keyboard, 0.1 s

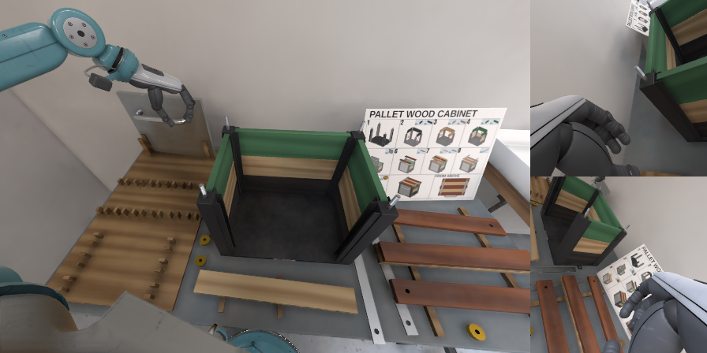R 573 220 31, 0 100 0, -49 0 87, 19, tips 17 23 106, 17 71 107, 6 44 74. L -225 286 451, 1 100 0, -82 1 -57, 26, tips 15 -26 125, 24 -67 126, 6 -67 126. Base. Head 20 49. Camera 559, 0 75 66, 100 0 0

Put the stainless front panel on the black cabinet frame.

B -2 9 -2.4
